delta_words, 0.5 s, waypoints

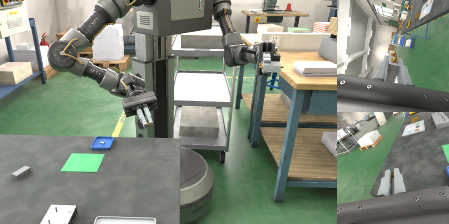R -65 404 814, 33 30 -90, -94 15 -29, 7. L 299 232 860, -26 0 -97, 0 100 0, 19. Camera 468, 0 41 91, 100 0 0

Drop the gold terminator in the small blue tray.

R left 139 down 7 away 39 tipaway 22 cw 17 tipleft 12 close 7 L right 0 close 19
